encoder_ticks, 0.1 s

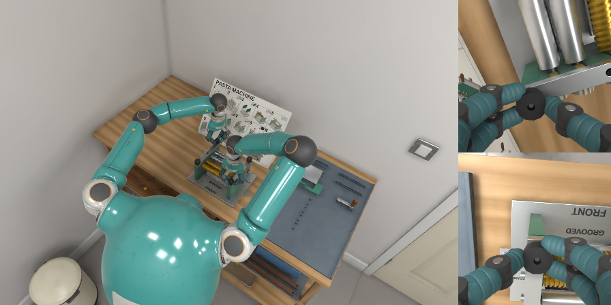R joints 147 54 -130 124 -56 49 168, 361 -126 147, 0 0 -100, 18 98 0, 13, tips 0 -16 145, 12 14 146, -12 16 146. L joints 108 27 -78 60 -81 91 -163, 554 2 147, 0 0 -100, -78 63 0, 13, tips 0 15 145, 12 -16 146, -12 -16 146. Torso joints 471. Base. Camera -371 -264 1249, 62 13 -78, 29 -96 6
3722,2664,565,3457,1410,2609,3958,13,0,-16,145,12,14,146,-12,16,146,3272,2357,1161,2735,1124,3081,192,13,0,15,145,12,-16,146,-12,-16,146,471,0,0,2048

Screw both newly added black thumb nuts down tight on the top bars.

3721,2663,567,3456,1410,2609,3953,0,0,-9,142,12,9,144,-12,11,144,3273,2356,1161,2734,1125,3082,193,0,0,9,142,12,-11,144,-12,-10,144,471,0,0,2048
